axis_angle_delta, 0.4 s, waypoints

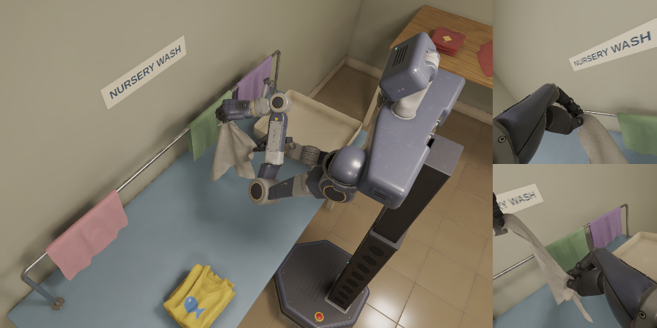R 468 55 1128, 69 50 -53, 63 -77 9, 0, tips 16 38 126, 25 48 125, 4 47 126, -10 43 56, -22 42 51. L 579 128 1295, 54 10 -83, -64 -59 -49, 0, tips 15 -35 125, 24 -49 125, 8 -49 126, -10 -43 56, -22 -42 51. Base. Camera -19 852 2218, 34 -51 -79, -81 -58 3

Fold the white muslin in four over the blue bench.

right position: 0.2 -4.4 2.1; rotation: -0.69 0.15 0.71 11.0; gripper: 0.0; thumb: 0.1 2.2 -0.8; index: -0.5 -0.9 -0.4; middle: 0.1 -0.9 -0.5; ring: 0.0 0.0 0.0; little: 0.0 0.0 0.0
left position: -0.1 -0.5 -0.1; rotation: 0.38 0.10 -0.92 10.0; thumb: 0.2 -2.3 -0.8; index: -0.3 0.9 -0.4; middle: -0.3 1.1 -0.6; ring: 0.0 0.0 0.0; little: 0.0 0.0 0.0
base: 0.0 0.1 0.0
